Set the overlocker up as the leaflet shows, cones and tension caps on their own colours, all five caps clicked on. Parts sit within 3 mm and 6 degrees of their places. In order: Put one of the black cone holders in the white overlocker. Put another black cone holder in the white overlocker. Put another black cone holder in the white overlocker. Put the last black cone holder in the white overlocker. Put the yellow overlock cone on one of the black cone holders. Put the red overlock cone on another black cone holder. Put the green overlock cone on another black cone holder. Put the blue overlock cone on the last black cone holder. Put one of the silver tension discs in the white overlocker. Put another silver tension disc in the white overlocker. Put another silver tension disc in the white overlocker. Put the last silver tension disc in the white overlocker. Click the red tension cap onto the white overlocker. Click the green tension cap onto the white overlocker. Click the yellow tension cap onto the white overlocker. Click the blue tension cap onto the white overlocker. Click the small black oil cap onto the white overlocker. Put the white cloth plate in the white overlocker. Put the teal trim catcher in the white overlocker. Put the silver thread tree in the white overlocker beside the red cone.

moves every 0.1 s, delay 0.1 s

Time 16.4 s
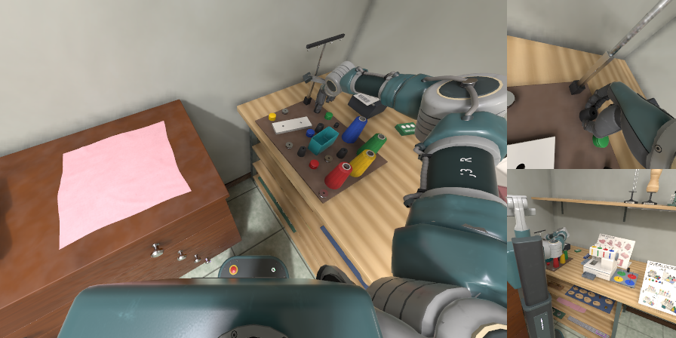C559 R573625408500600500527500596020t515528624i524563625m506563625r490540560l479540554e586548307 E500559

R509457479e522475482
R514454474e525472476
R515454471r499501499l500501499
R515454470499501500500
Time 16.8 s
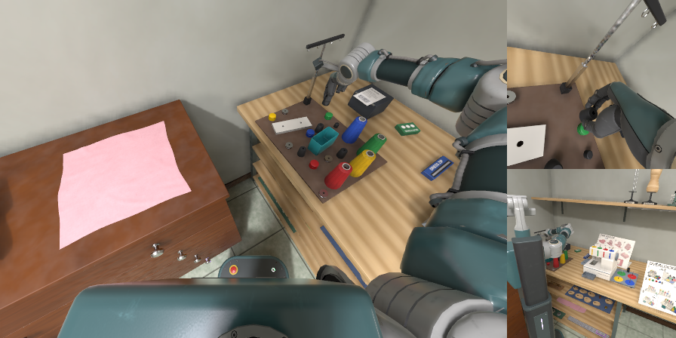C559 R576611402500600501527499596020t515528624i524563625m506563625r490541558l478541552e595538300 E500559

R515454470
R515454470r500501499
R515455470e519487470
R516455470500501499500e517488470
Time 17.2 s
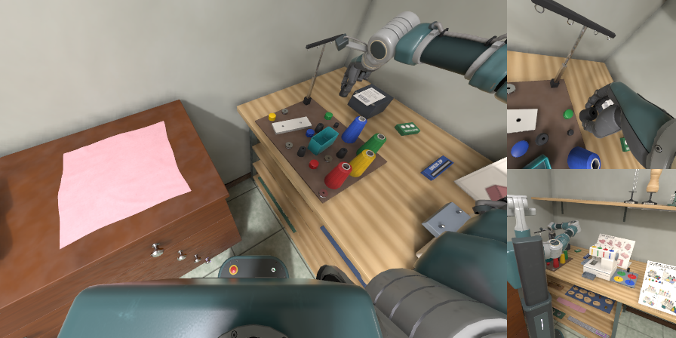C559 R584590389500600500528500596020t515528624i524563625m506563625r490542557l478541551e606531287 E500559

R516455469e516491470
R517456469e515495471
R517456469e513497473
R517457468e512499474
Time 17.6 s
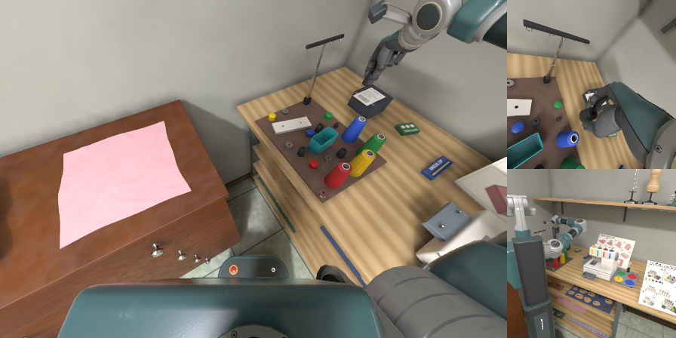C559 R591572377501600501529499596020t515528624i524563625m506563625r490542556l478541551e613527274 E500559

R517457467e511501475
R518459466499501500500e510503476
R518460465e509503476
R519463462e509506476
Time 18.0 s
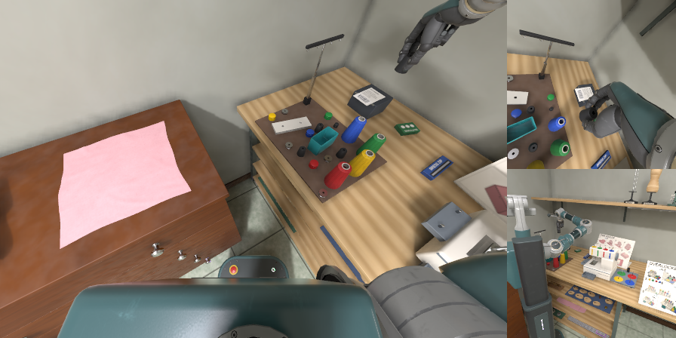C559 R599554363500600500529499596020t515528624i524563625m506563625r490542556l478541551e618527263 E500559

R519466459e509509475
R520472456e509513476
R520478454e509517476
R521486451
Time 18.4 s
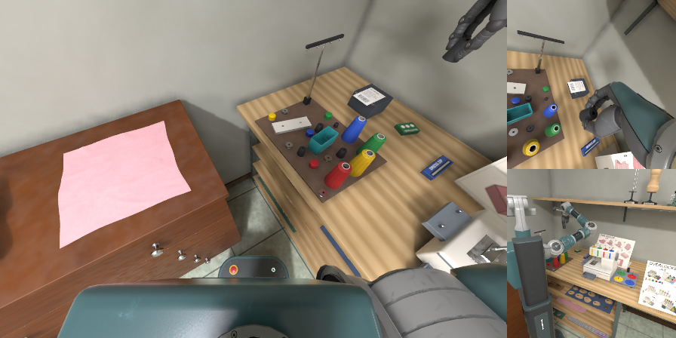C559 R607540347500600500530500595020t515528624i524563625m506563625r490542556l478541551e622530253 E500559

R520495450t500512497r500501499
R519504452500501500500
R516511456
R514517462499502500500
